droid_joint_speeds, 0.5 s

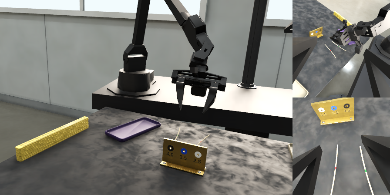R joints 55 11 121 114 -43 105, 401 -202 901, 72 -6 -69, -3 -100 5, 56. L joints 61 -10 116 43 7 137, 283 39 1107, 38 -85 -37, -91 -42 3, 66. Camera 1075 -161 1130, -93 -23 -29, -26 97 4

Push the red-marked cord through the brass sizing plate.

[-0.04, 0.34, -0.45, 0.71, -0.09, -0.29, 0.15, 0.00, 0.00, 0.00, 0.00, 0.00, 0.00, 0.00]
